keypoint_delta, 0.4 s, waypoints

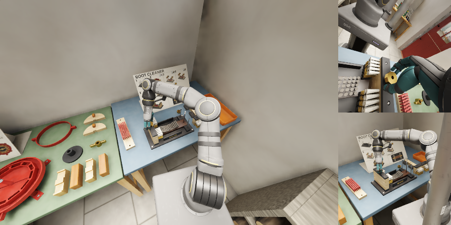R -107 515 384, 0 100 1, -21 1 -98, 39, tips 12 13 105, 20 65 105, 5 65 105. Base. Camera 657, 0 74 68, 100 0 0

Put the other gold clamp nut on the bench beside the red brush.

R501499503549501454450500538t500500500i500500500m500500500 B500500500
